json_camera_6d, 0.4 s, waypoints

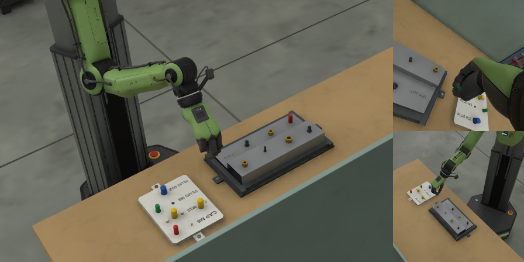R 37 51 1703, 8 75 66, 46 56 -69, 2, tips 15 39 124, 24 56 125, 6 55 125, -10 42 56. Base. Camera 1271, -8 -75 -66
{"arm": {"position": [0.037, 0.051, 1.703], "rotation": [0.884, -0.360, 0.299, 0.461, 0.557, -0.691], "gripper": 0.002, "thumb": [0.015, 0.039, 0.124], "index": [0.024, 0.056, 0.125], "middle": [0.006, 0.055, 0.125], "ring": [-0.010, 0.042, 0.056]}, "base": [0.000, 0.000, 0.000]}

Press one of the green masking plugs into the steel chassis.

{"arm": {"position": [0.147, -0.017, 1.763], "rotation": [0.588, -0.571, 0.573, 0.804, 0.339, -0.488], "gripper": 0.000, "thumb": [0.015, 0.049, 0.121], "index": [0.022, 0.049, 0.123], "middle": [0.006, 0.050, 0.123], "ring": [-0.010, 0.042, 0.056]}, "base": [0.000, 0.000, 0.000]}
